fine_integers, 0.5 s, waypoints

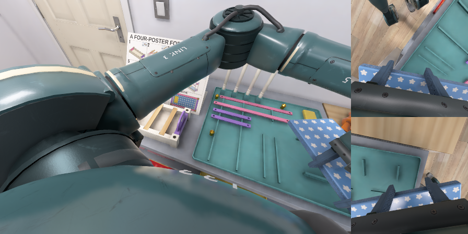R 499 -214 175, 1 -2 -100, -68 -73 0, 70. L 388 -112 173, -1 1 -100, 68 73 0, 71. Base. Head 46 49. Camera 84 56 495, 46 47 -75, 72 -70 0
49897,-21353,17459,29144,-11427,311,6990,38837,-11245,17317,-11462,-29150,-64,7098,0,0,0,8016,8553

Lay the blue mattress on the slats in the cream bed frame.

49619,-21061,17469,29202,-11388,126,6976,39059,-11430,17394,-11547,-29227,-23,7087,-24,240,532,7996,8555
